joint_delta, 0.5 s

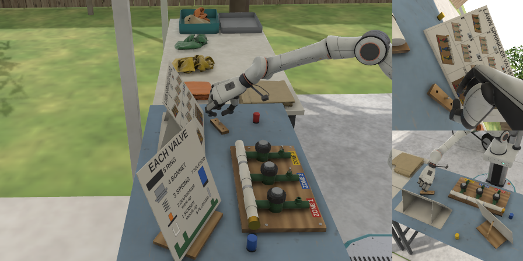R joints 30 50 66 37 29 -99, 826 -371 909, 21 -36 -91, 94 33 9, 8, tips 24 46 155, 25 88 157, 9 62 105, -14 57 93, -30 55 85. Torso joints 503. Base. Camera 887 1140 1723, 2 -86 -51, -100 -2 -1

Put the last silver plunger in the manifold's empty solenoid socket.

R501509501528494473499t500500500i500500500m500500500r500500499l500500500 B500500500
